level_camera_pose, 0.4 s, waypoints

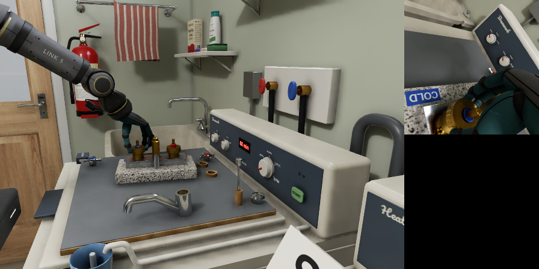R -183 236 768, 0 100 0, 70 0 72, 34, tips 13 15 104, 20 62 105, 5 62 105. Base. Camera 335, 0 25 97, 100 0 0
R454559442500600500570500572034t500500500i500500500m500500500 B500500500

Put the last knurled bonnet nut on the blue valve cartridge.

R454559442498600493536508593040t500497500i500503500m500503500
